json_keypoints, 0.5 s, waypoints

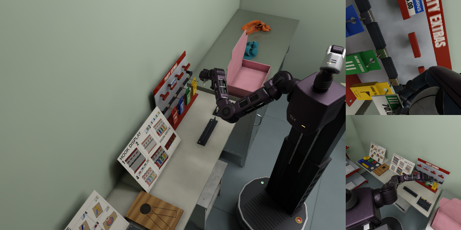R 172 -648 284, -41 -32 -85, 50 -86 8, 0, tips 13 34 105, 20 46 105, 6 45 106, -8 35 48, -18 34 43. Base. Camera 1028 447 1527, -32 -58 -75, -84 54 -6
{"arm": {"points": [221.8, -610.2, 386.7, 167.1, -639.8, 283.6, 177.1, -657.1, 285.2], "thumb": [12.8, 34.2, 105.0], "index": [20.0, 46.0, 105.3], "middle": [5.7, 44.9, 106.1], "ring": [-8.3, 35.0, 48.1], "little": [-18.2, 34.0, 43.3]}, "base": [0.0, 0.0, 0.000]}

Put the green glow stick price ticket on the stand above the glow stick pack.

{"arm": {"points": [299.6, -660.6, 454.8, 242.1, -692.2, 353.8, 252.1, -709.4, 355.5], "thumb": [13.8, 44.5, 101.8], "index": [18.8, 40.6, 103.4], "middle": [4.7, 39.0, 103.6], "ring": [-8.4, 35.1, 47.9], "little": [-18.2, 35.0, 42.4]}, "base": [0.1, -0.1, 0.000]}
